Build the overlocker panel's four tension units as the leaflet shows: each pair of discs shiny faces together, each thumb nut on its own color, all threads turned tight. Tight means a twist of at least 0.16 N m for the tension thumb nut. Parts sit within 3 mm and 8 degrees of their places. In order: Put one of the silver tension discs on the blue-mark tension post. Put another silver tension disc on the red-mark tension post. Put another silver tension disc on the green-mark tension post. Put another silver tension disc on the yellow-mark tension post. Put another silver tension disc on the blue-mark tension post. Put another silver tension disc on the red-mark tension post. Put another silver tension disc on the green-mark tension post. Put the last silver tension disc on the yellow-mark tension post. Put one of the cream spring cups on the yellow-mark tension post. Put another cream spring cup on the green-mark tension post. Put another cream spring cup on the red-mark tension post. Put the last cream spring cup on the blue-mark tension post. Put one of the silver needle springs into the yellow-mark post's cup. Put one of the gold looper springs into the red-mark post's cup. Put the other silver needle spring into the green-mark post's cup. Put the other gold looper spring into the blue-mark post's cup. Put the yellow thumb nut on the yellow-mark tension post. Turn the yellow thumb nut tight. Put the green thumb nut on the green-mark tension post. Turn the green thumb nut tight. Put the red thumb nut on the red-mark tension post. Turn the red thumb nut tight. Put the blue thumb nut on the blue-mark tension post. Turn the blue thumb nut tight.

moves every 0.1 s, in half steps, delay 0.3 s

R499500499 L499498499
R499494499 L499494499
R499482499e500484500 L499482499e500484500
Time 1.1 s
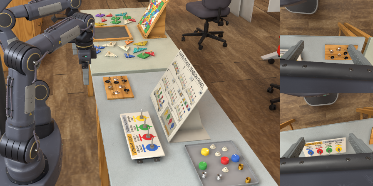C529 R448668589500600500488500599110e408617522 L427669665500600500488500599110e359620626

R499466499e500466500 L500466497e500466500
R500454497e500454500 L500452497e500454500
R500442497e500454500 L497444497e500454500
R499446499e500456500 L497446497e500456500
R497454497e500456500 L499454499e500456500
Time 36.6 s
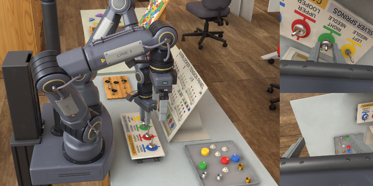C529 R516642486500600500488500599110e442604470 L509730597500600500446500584029e485604632

hold
hold
L497496500
L496476502
L496454502
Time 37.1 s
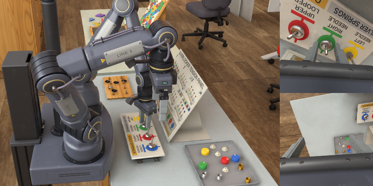C529 R516642486500600500488500599110e442604470 L509731597500600500446500584039e487605631

L496442507499492499503
L492446517496482499500
L479458546494472497500
L467472573493466496500
L457484595491462497500
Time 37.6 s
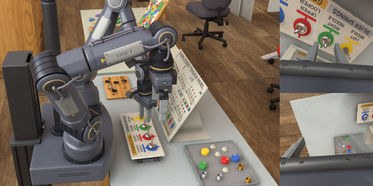C529 R516642486500600500488500599110e442604470 L509721598501600499441501581039e477601636

L456494599490462499500
L453498602490462499500
L453500599491464497500
L453502602492462500500
L453504602492462500500
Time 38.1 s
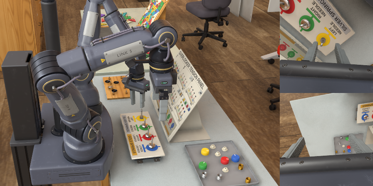C529 R516642487500600500488500599110e442604470 L499717620504600492419508558042e454596646

L456506602492462500500
L455508603490462502500
L455510603489462503500
L455510600490462502500
L455512600490464502500
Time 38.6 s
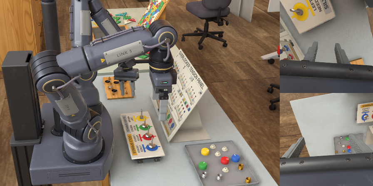C529 R516642487500600500488500599110e442604470 L487718646509598485404512526042e440595647

L455514600489464503500
L456516602487464505500
L455516600489464506500
L456518599489464506500
L456520596489464506500e526538560
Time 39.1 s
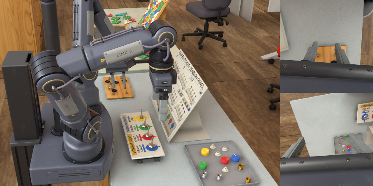C529 R516642487500600500488500599110e442604470 L476721672513597478401511492042e444598652

L457524595487466505500
L463526583490472505500
L473526560494480503500
L483524536496486502500
L492514514499492501500
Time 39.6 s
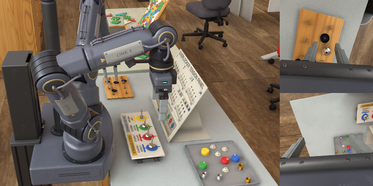C529 R516642487500600500488500599110e442604470 L465727696516595472407504463042e451608667

hold
hold
hold
hold
hold
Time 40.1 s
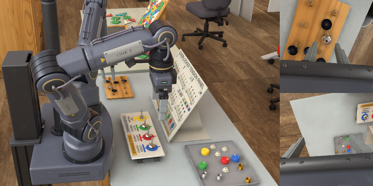C529 R516642487500600500488500599110e442604470 L463731701517594471410502456042e453612672

L500500497
hold
L500498497
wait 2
L503506491499498499500
L505514486499496499500
L505528486499494499500
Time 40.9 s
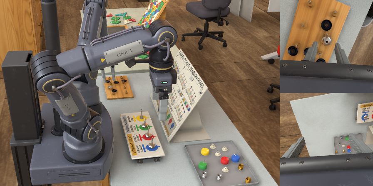C529 R516642487500600500488500599110e442604470 L463730700516594471410502456042e453611672

L503536491
L500530497
L499514499500498500500
hold
L499500499
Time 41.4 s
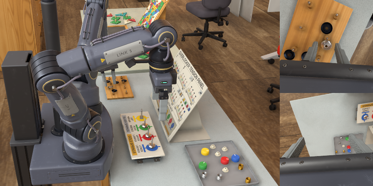C529 R516642487500600500488500599110e442604470 L464737698518594471412503453042e454615675

hold
L499500499500500500479
L499498499
hold
hold
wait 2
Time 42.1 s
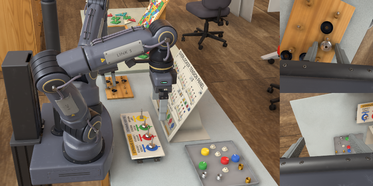C529 R516642487500600500488500599110e442604470 L464738698518594471412502453039e454615675

L499488499501504499500
L500468497504512498500
L508450480510520498500
L523446453513526498500
L536450427514530497500
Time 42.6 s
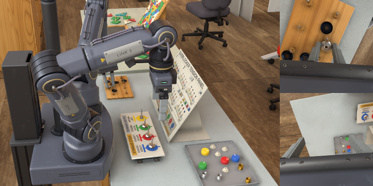C529 R516642487500600500488500599110e442604470 L464735698518594471410504456029e453613673

L544458410514532497500
L545468403513534498500
L547476401514534500500
L548482400514532500500
L551484397514534500500
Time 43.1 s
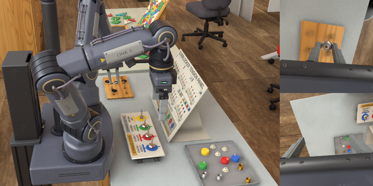C529 R516642487500600500488500599110e442604470 L475723678512597480402509485029e447600656

L551486397511534500500
L550488398510534501500
L548490397510532501500
L550492398511534503500
L551494397511534503500
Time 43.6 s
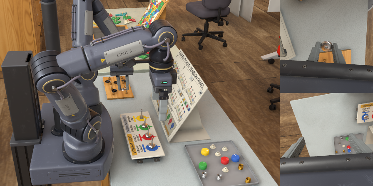C529 R516642487500600500488500599110e442604470 L486720654507599488401509512029e442596648

L550496398510534504500
L547498401509530503500
L545502405507528504500
L539506418506524503500
L528510441503516503500
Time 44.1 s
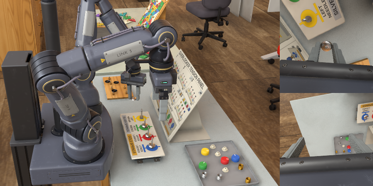C529 R516642487500600500488500599110e442604470 L499719628502600497409503542029e455597646

L515510467501510501500
hold
hold
hold
hold
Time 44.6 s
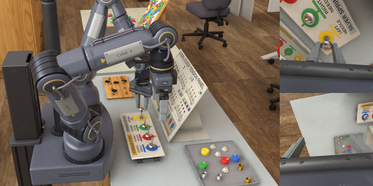C529 R516642486500600500488500599110e442604470 L506721615500600500416500554029e469598641

hold
hold
L497498503
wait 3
L497502500
L496506502
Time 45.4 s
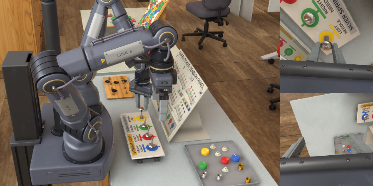C529 R516642486500600500488500599110e442604470 L506721615500600500416500554029e468598641

L496510502
L497510500
L497508500
L497504500
hold
hold
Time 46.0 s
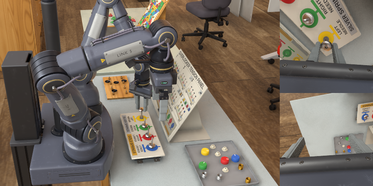C529 R516642486500600500488500599110e442604470 L506723615500600500416500554029e470599641

L499514501
L499530501
L497540500e542518493
L497538500
L497526500
L499514501500500500510
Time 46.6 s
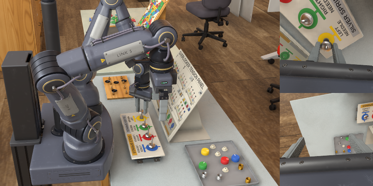C529 R516642486500600500488500599110e442604470 L506728615500600500416500554029e476601639

hold
hold
hold
hold
hold
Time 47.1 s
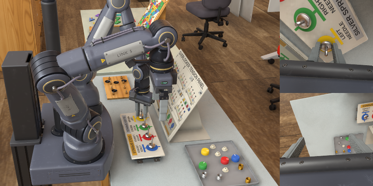C529 R516642486500600500488500599110e442604470 L506732615500600500416500554039e480603638

L497494500
L497474500
L496454502500500500503
L496442507500498500500
L495444517500496500500
L489458547500494500500
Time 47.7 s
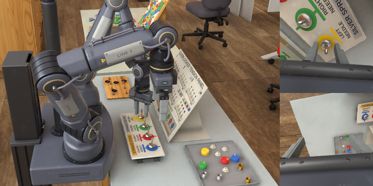C529 R516642486500600500488500599110e442604470 L505727615500600500416500554039e474601640

L481474578500494500500
L476488598500494500500
L473496610500494500500
L475500611500494500500
L475502611501492499500
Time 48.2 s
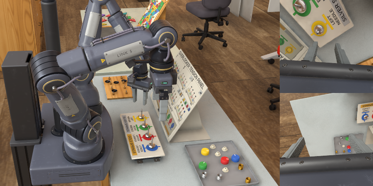C529 R516642487500600500488500599110e442604470 L502718629500600500413500550042e457597646

L475506611503492500500
L473508610501494501500
L475510611500494500500
L475510608500494500500
L473512610503494500500
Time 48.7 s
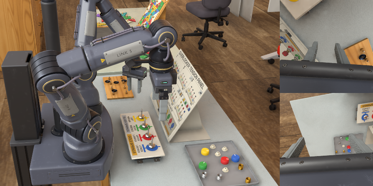C529 R516642487500600500488500599110e442604470 L496719658500600500410500544042e450597650

L473514613503494500500
L475516611500492500500
L475518608500492500500
L473520610500494500500
L473522607503494500500
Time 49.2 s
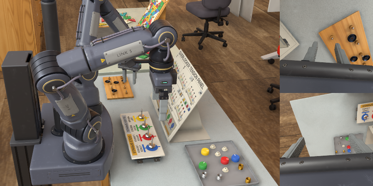C529 R516642487500600500488500599110e442604470 L490722686500600500408500539042e453601657

L476526601503494500500
L479528593500494500500e510542553
L483528567500496500500
L490526543
L496514516
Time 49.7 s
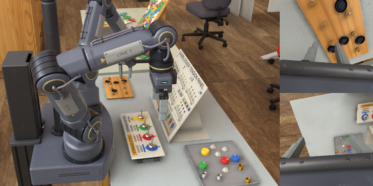C529 R516642487500600500488500599110e442604470 L483729715500600499406500533042e457610669

hold
hold
hold
hold
hold
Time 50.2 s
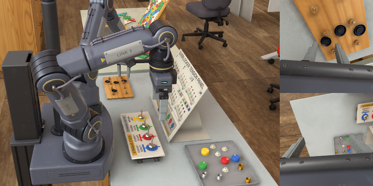C529 R516642487500600500488500599110e442604470 L482732718500600500406500533042e458614673

L500498497
hold
hold
L499498499500498500500
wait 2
L499510499
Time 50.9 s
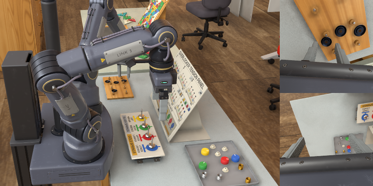C529 R516642487500600500488500599110e442604470 L482732718500600500405500532042e458614673

L499522499
L499530499
L499528499
L499518499
L499510499
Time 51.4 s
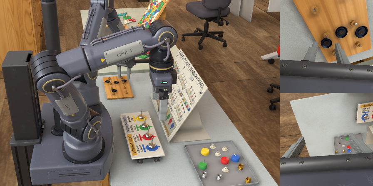C529 R516642487500600500488500599110e442604470 L482737718500600500405500532042e460616675

hold
hold
L497498500500500500479
hold
hold
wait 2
